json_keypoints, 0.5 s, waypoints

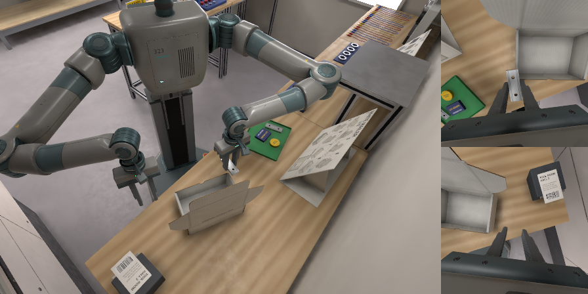R 516 -249 170, 17 0 -98, 0 -100 0, 40. L 477 86 137, -1 1 -100, 16 -99 -1, 32. Base. Camera 943 -199 954, -54 28 -79, 40 91 4
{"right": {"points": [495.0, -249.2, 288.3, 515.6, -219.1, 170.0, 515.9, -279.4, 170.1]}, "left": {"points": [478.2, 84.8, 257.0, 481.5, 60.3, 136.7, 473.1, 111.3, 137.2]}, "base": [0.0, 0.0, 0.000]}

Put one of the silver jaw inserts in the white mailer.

{"right": {"points": [494.9, -249.8, 288.6, 515.5, -219.6, 170.4, 515.8, -279.9, 170.5]}, "left": {"points": [532.5, -92.0, 239.4, 533.0, -101.2, 119.4, 532.6, -81.1, 119.5]}, "base": [0.0, -0.2, 0.000]}
